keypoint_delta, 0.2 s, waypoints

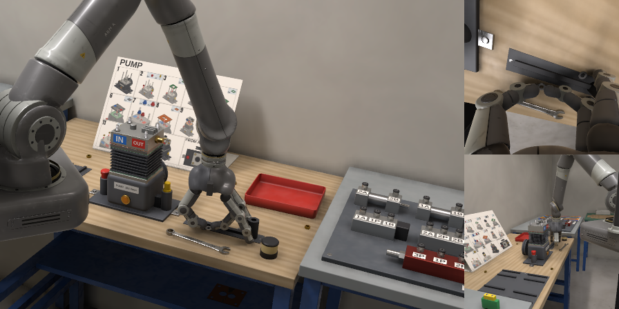R 14 802 1423, 1 100 0, 100 -1 -6, 7, tips 0 -16 158, 30 103 172, 0 14 160, -30 103 172. Base. Camera 1596, 4 39 92, 100 -9 0

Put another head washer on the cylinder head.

R500476500505499500490500501t500503498i500497501m500495497r500498501
